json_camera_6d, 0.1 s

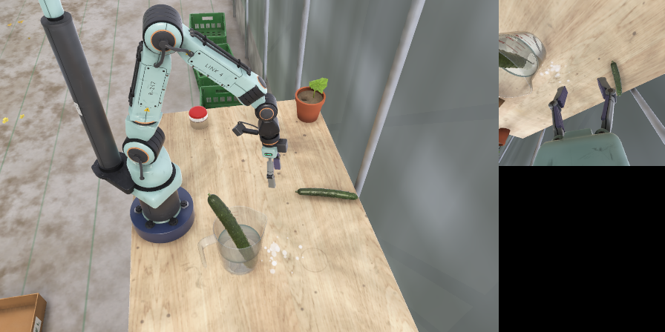R 63 19 989, 14 72 68, 25 -69 68, 54. Camera 920, 0 -67 -74
{"arm": {"position": [0.063, 0.019, 0.989], "rotation": [-0.958, -0.078, 0.277, 0.253, -0.686, 0.682], "gripper": 0.054}}

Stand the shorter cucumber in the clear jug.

{"arm": {"position": [0.096, 0.018, 1.043], "rotation": [-0.942, 0.099, 0.321, 0.156, -0.717, 0.679], "gripper": 0.054}}
